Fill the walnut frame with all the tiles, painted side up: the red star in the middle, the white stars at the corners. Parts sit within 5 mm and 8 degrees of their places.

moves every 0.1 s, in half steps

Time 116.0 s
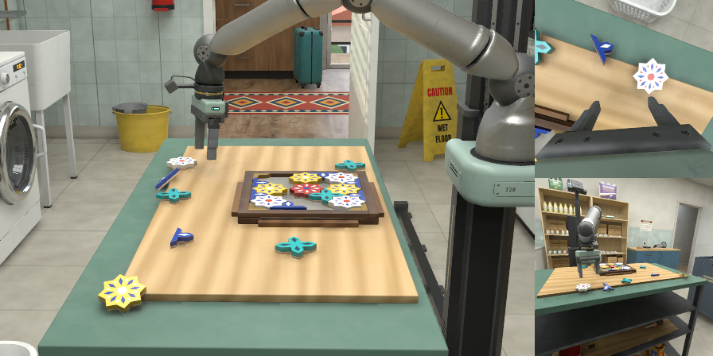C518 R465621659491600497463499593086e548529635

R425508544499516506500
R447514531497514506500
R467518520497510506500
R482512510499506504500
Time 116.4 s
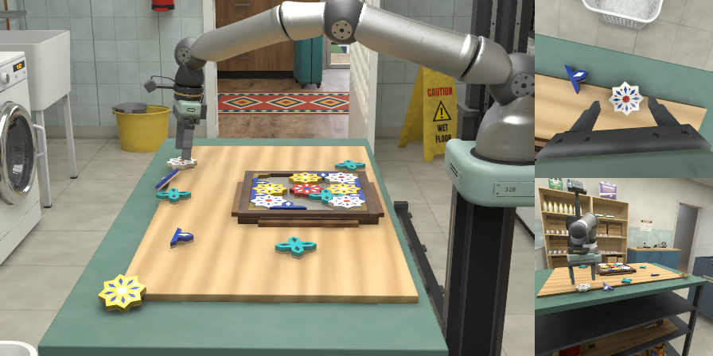C518 R451624668487599497474500597086e542545643

R492510503500504502500
hold
hold
hold
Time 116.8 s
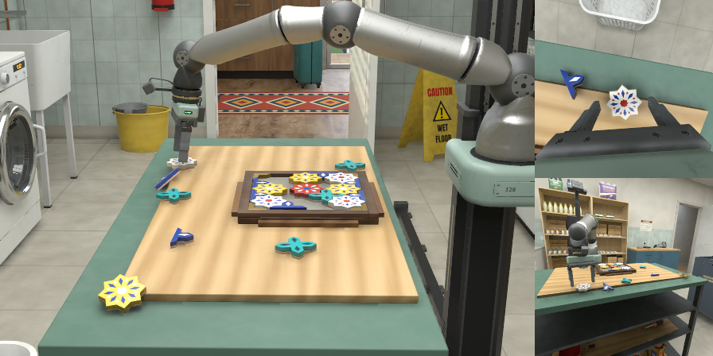C518 R450625668486599497476500597086e542546643

R500506500
R500512500
R500518500
R500518500
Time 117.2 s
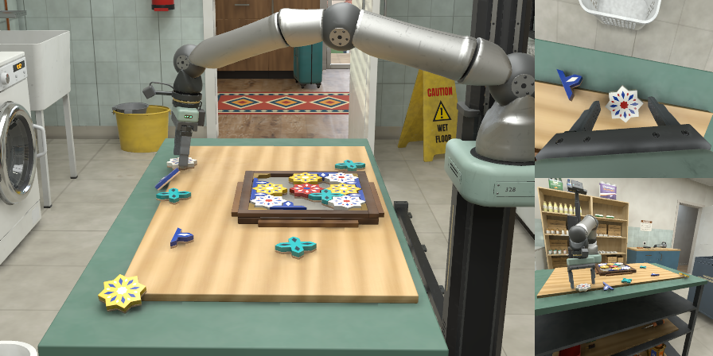C518 R450628668487599497476500597086e541547643

R500512500
R498506500
hold
hold
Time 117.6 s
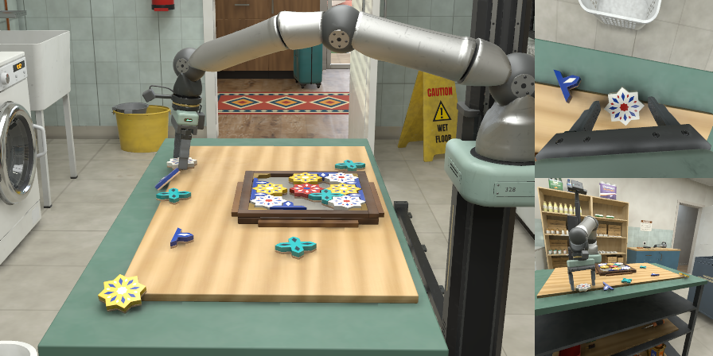C518 R449629668486599497476500597086e541548643

R502500500500500500460
R500500500500500500460
R500500500500500500460
R500500500500500500490
R500496500500500500490
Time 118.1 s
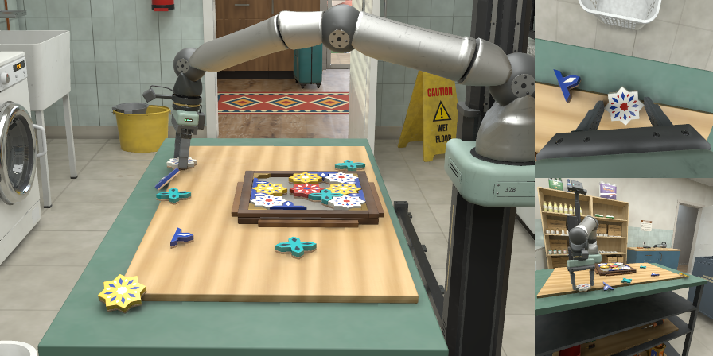C518 R450629668487599497476500597072e541548643

R502480498500500500490
R507462495500498500500
R523456481500490500500
R543464464500484498500
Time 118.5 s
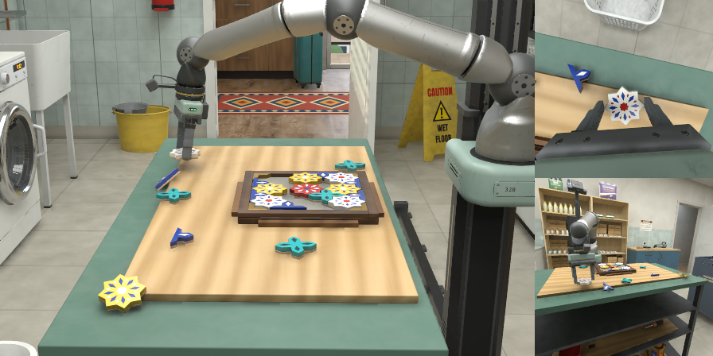C518 R453622665487599496471500596072e543541641

R564474446500480498500
R578486436500480500500
R582494431500480500500e549416450
R582498433500480498500
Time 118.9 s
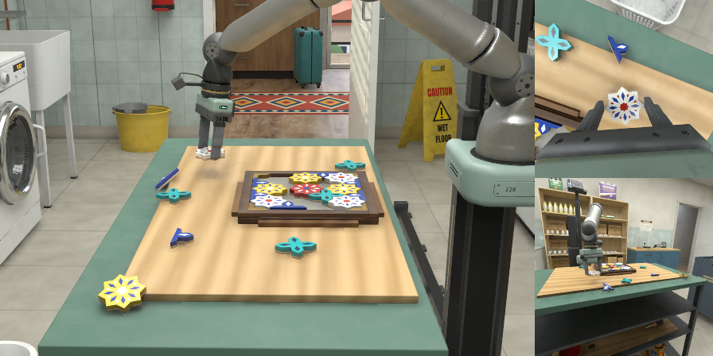C518 R468619653487599494458500591072e553521632

R582500433500482498500
R584500433500482498500
R582500433500480498500
R580500434500480498500
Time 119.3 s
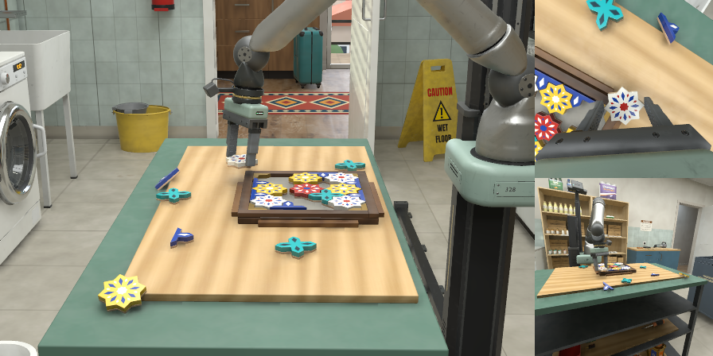C518 R486619638488599493445500584072e564508625

R573500440498482500500
R562502448498482500500
R543506464500482500500
R527508478500486500500
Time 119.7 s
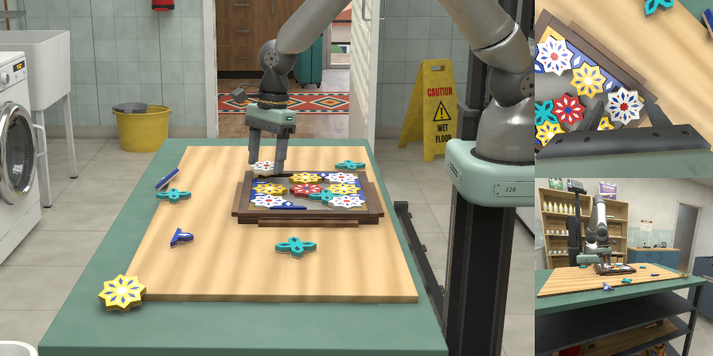C518 R501620626489599491433500574072e573501622

R514506488500492498500
R507504495
hold
hold
hold
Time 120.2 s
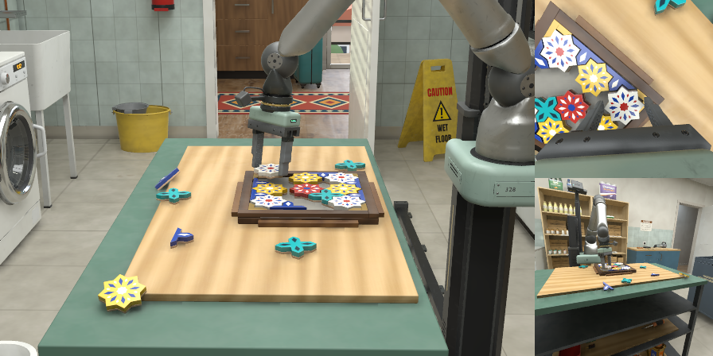C518 R502621625490599491431500573072e573500622

hold
R500502500
R500506500500500502500
R500510500
R502510500
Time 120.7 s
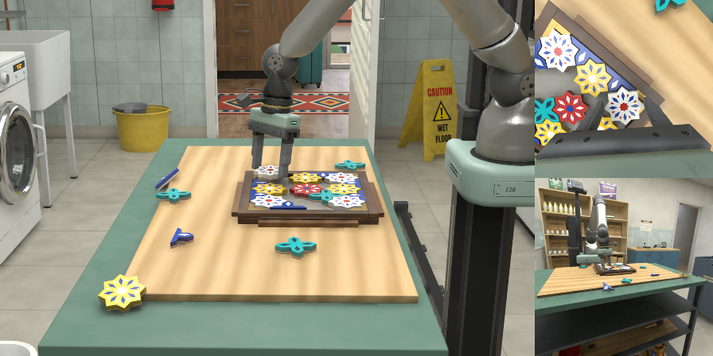C518 R502622625489599491431500573072e573501622

R500510500
R500510500
R500510500
hold
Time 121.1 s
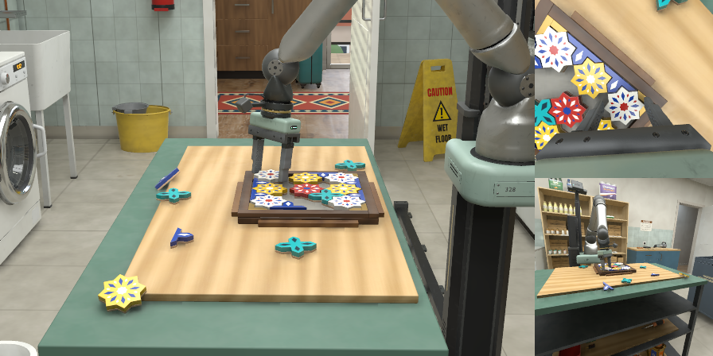C518 R502624625489599491431500573072e571502622

R500502500500500500510
R500502500500500500509
hold
hold
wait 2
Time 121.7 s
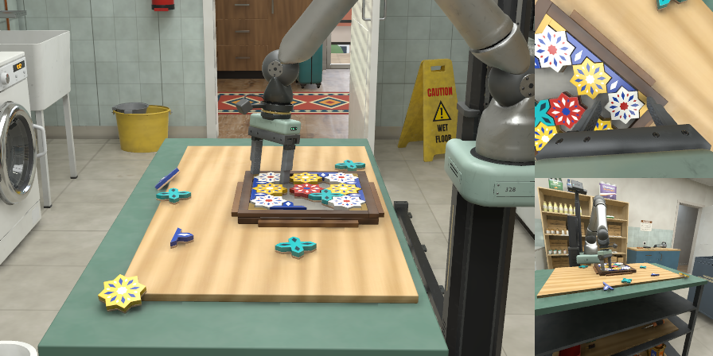C518 R502625625489599491431499573081e571502622

R500480502
R495462503500504498500
R481460505500518498500
R464466509503530496483
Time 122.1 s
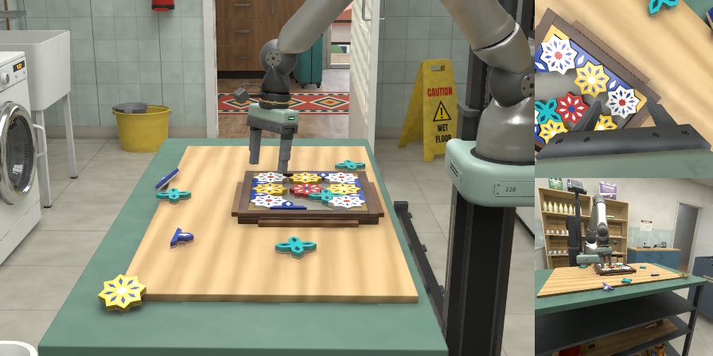C518 R502620626490599491434500575081e573500621

R450478513505534495500
R439488516505534497500
R435496519505534497500
R435500519504534499500
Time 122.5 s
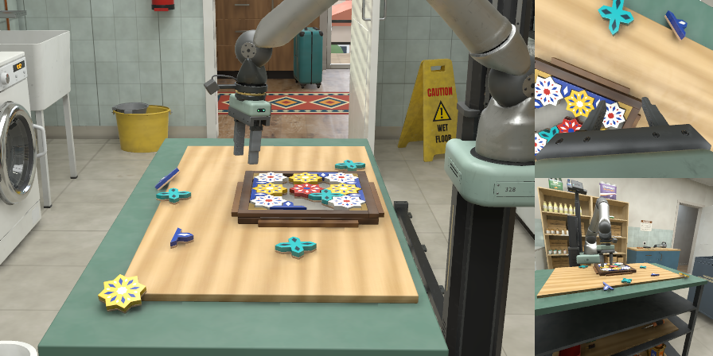C518 R488615629492600497458499591064e567507617

R435502519504534499500
R437500519504534499500
R435500519504536501500
R435500517506536501500
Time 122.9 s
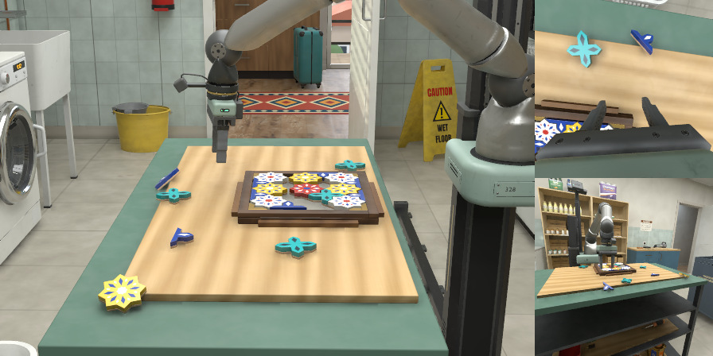C518 R475615633493600502481497598064e558518615

R437500519506534501500
R435500519506534501500
R434502521504534503500
R435502519504534503500
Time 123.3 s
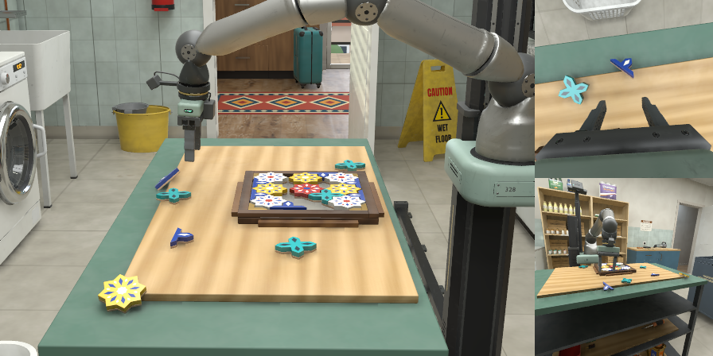C518 R459615637494599509511492599064e548533616

R441506518506534503500
R450514513506534503500
R465524507505530505500
R477528507503524505500
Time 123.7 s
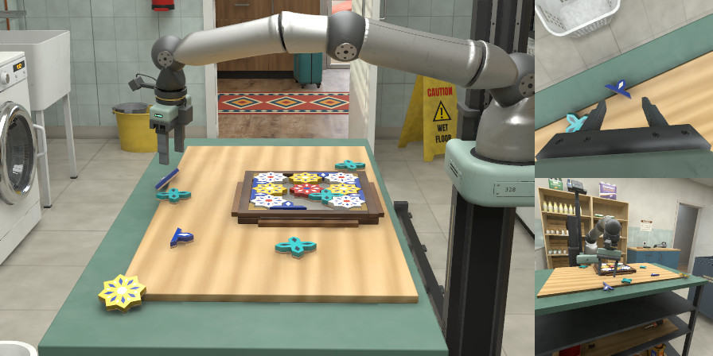C518 R448619641495599514536488592064e540551622

R488522502502514502500
R495516503
R498506500
hold
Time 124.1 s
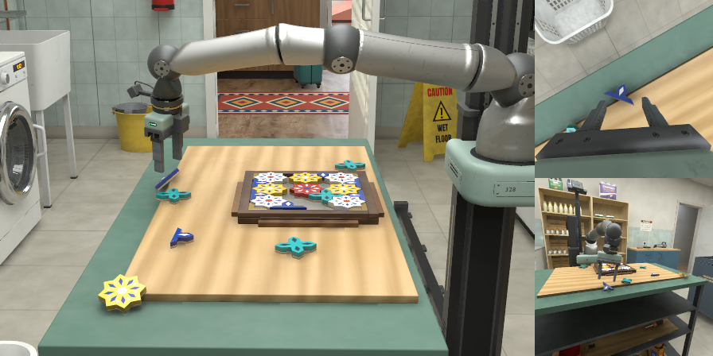C518 R446622641495599515542488590064e539556624

hold
hold
R500494500500502500500
R500490500498506502500
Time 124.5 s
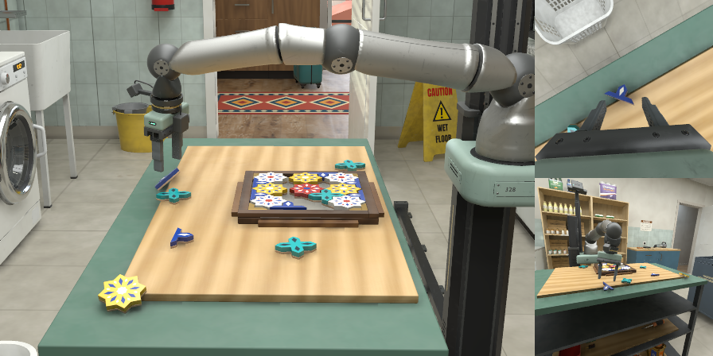C518 R446622641495599515543488590064e539556624

R500488500494516503500
R500488500489528505482
R500492502487532504500
R500496502487534504500
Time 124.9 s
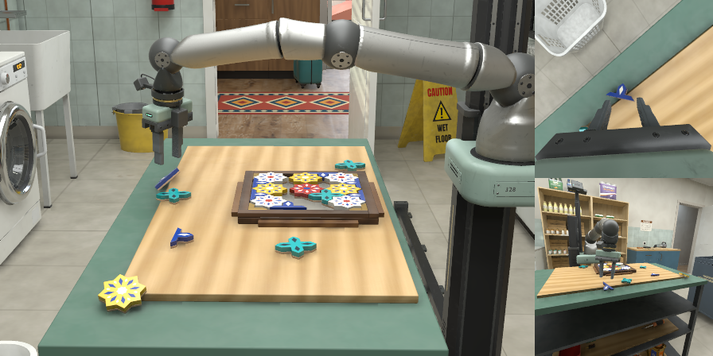C518 R446619641495600508561497579046e539554626

R500498502487534504500
R500500502487534504500
R500500502488534502500
R500500502488534502500
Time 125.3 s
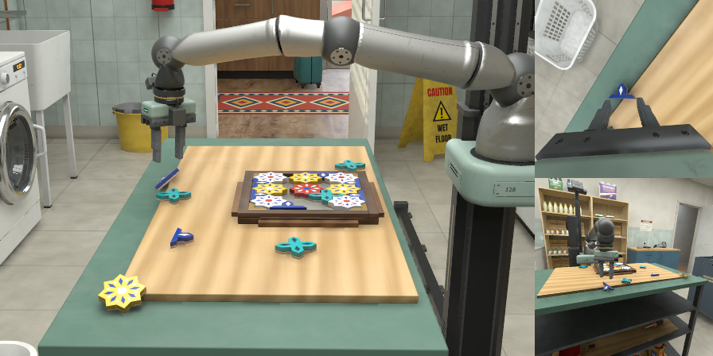C518 R446619642493600500580505560046e539553628

R499500504488532502500
R501498504486532500500
R502500502486534498500
R500500500486534500500
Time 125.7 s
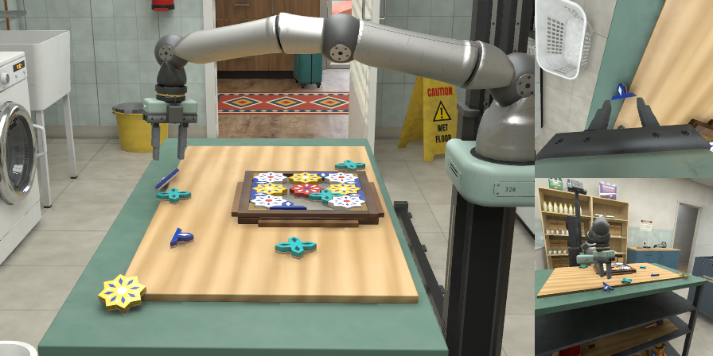C518 R446619642492599493591510540046e540552630

R500502502486532498500
R499500504486532498500
R500500502486534498500
R500498500486534496500
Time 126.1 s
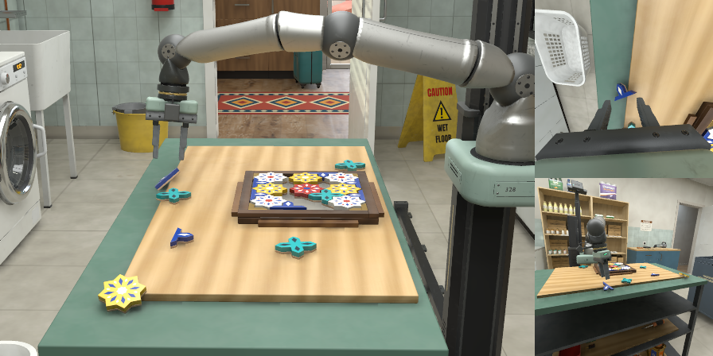C518 R446619643490598483599511510046e540551633

R500502502487532494500
R499502504487532494500
R500500502486532496500
R502500502485532494500
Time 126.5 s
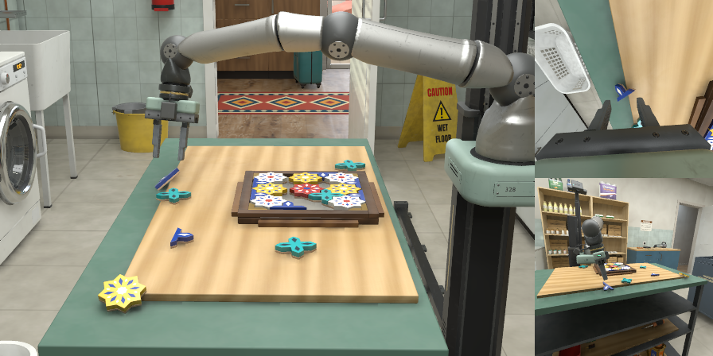C518 R446619643490596475599507484046e540551636

R502500502485532492500
R499500504487532492500
R500500500485532492500
R500500502485530492500
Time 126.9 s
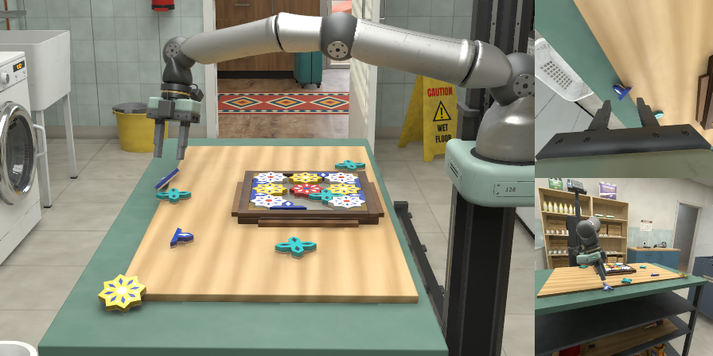C518 R446619643489594468593498463046e540552639

R499500504485530490500
R500500502485532490500
R500500502485532490500
R500498502486530488500
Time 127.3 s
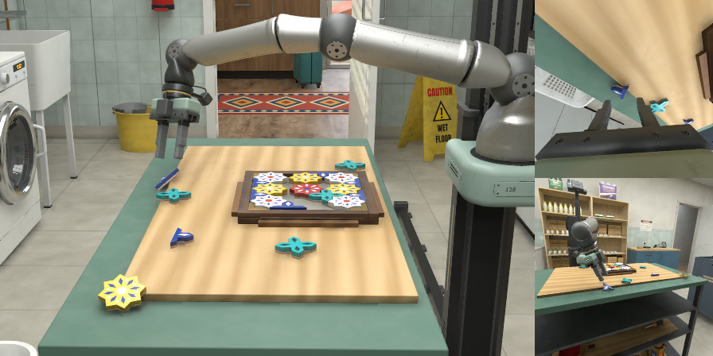C518 R446619644487591460579484440046e540553642

R500500502484530488500
R500500502484530488500
R502502502486528486500
R502506502486528486500
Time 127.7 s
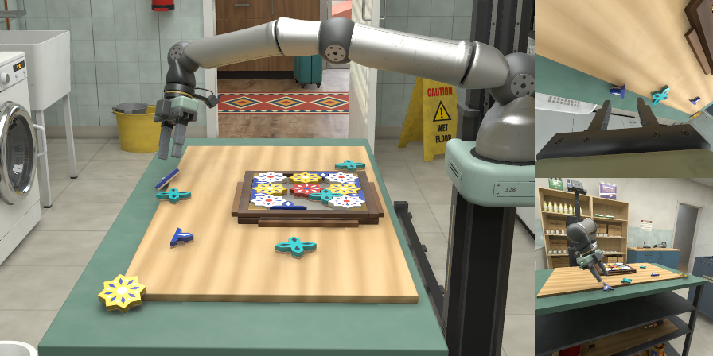C518 R446620645487587452561469427046e540555645

R500510502486524488500
R500512500489520490500
R500512500493512493500
R500504500
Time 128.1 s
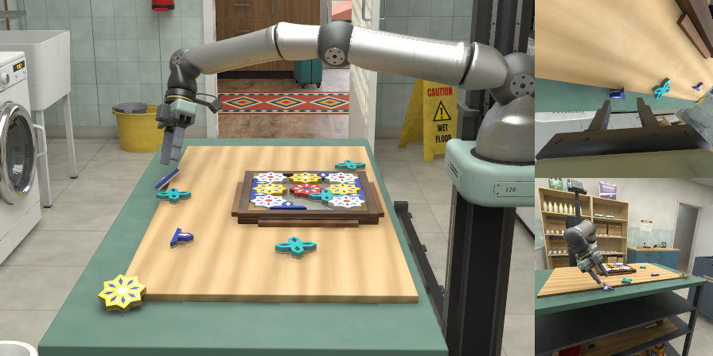C518 R447622645486584448549460423046e539557648

R500504502500502500500
hold
R500500500500500500500
R500500502
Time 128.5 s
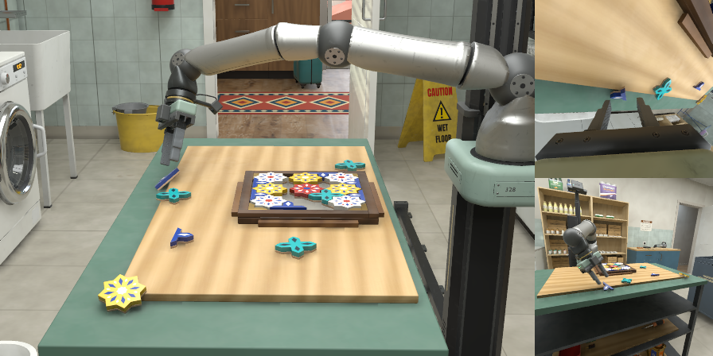C518 R446622645486584448548460422046e539557648

hold
R498500498
R493506493495504503500
R490512488491506507500e501496490
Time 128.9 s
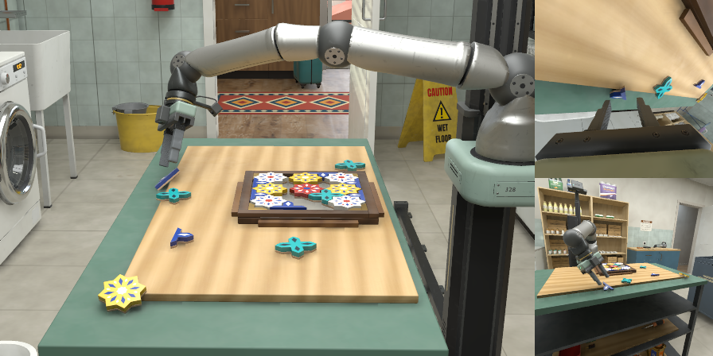C518 R446623644483583446547459422046e539557648

R488512488491506509500
R487510490493506507500
R495508493495504505500
R503508496
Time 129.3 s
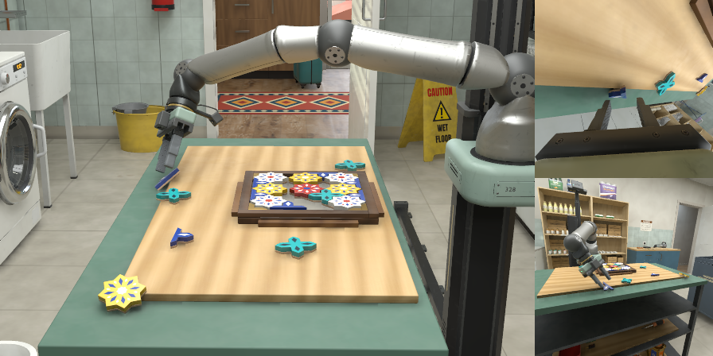C518 R444625642478579443547457423046e539556646

R508510499
R510514499
R508510499
R504506499
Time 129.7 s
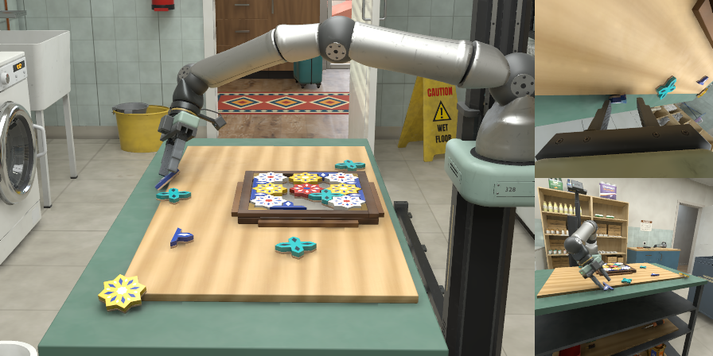C518 R446627642478579443547457423046e540554645

hold
hold
R500500500500500500460
R502500500500500500460
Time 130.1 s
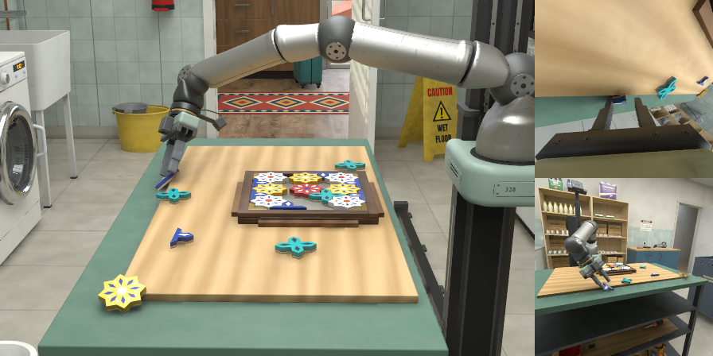C518 R446628642478579443547457423022e540554645

R500500500500500500462
hold
hold
hold
R502486500
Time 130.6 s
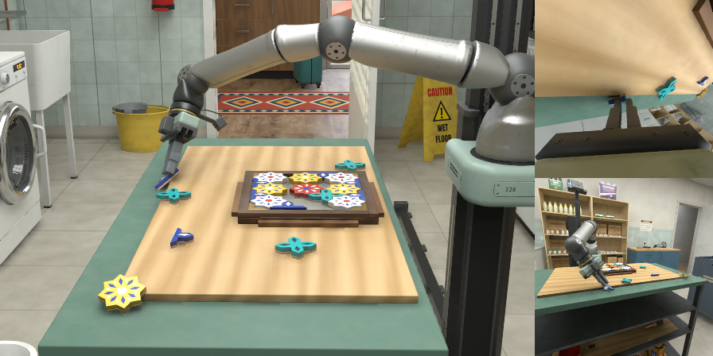C518 R446628642478579443547457423008e540554645

R504472501503498505500
R516470500508498515500
R530476500513496524500
R546480500514496528500
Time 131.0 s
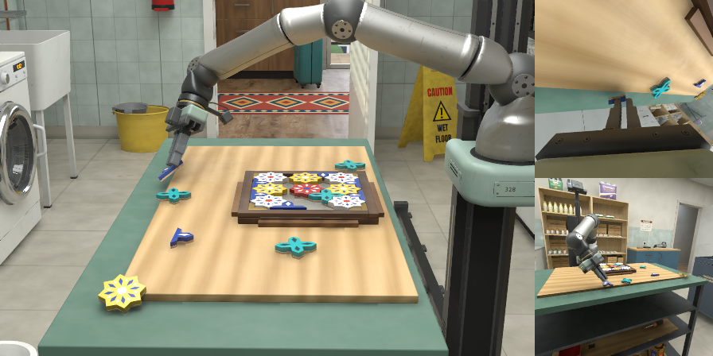C518 R449622642470579447552467422008e543540640

R555490500514496528500
R553500499516496529500
R546506500516496527500
R534508501515496522500
